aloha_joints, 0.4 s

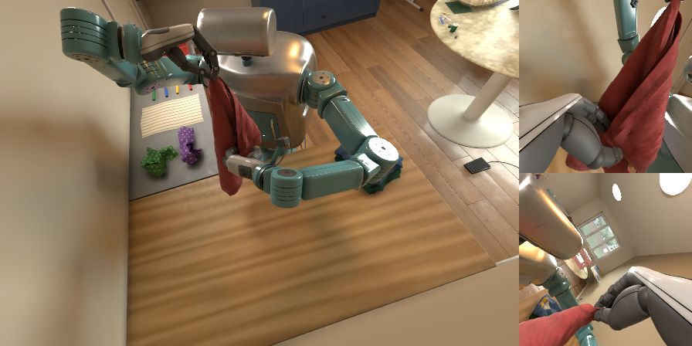R joints 135 -3 -49 38 145 -99 -61, 414 71 508, -16 52 -84, -69 55 47, 0, tips 14 39 124, 22 50 126, 4 45 124. L joints 102 47 -66 93 149 -81 8, 432 112 276, -79 -36 -50, -41 91 0, 37, tips 15 -21 124, 21 -73 126, 4 -73 125. Torso joints 152. Base. Camera 789 379 818, -46 -30 -83, -39 91 -12
[1.785, 0.825, -1.158, 1.628, 2.595, -1.409, 0.143, 0.39, 0.015, -0.021, 0.124, 0.021, -0.073, 0.126, 0.004, -0.073, 0.125, 2.364, -0.050, -0.859, 0.670, 2.533, -1.724, -1.059, 0.00, 0.014, 0.039, 0.124, 0.022, 0.050, 0.126, 0.004, 0.045, 0.124, 0.152, 0.000, 0.000, 0.000]

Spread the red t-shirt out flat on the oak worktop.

[1.781, 0.824, -1.156, 1.675, 2.587, -1.369, 0.167, 0.39, 0.015, -0.021, 0.124, 0.021, -0.073, 0.126, 0.004, -0.074, 0.126, 2.364, -0.051, -0.859, 0.669, 2.533, -1.725, -1.059, 0.00, 0.020, 0.077, 0.102, 0.018, 0.024, 0.111, 0.006, 0.034, 0.117, 0.152, 0.000, 0.000, 0.000]
